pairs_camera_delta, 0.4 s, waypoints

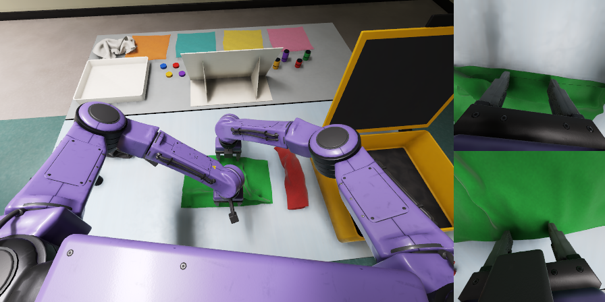R 6 27 841, 0 50 87, -100 0 0, 68. L 5 189 748, 0 50 87, -100 0 0, 70. Base. Head 6 60. Camera 771, 0 -50 -87

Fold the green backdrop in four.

R: position x=-1 y=+8 z=+7 | L: position x=+0 y=+3 z=+12 rotation rx=+0.1 ry=+0.1 rz=+0.1 | base forward=+0 left=+0 turn_left=+0.0 | head pan=+0.0 tilt=-0.2
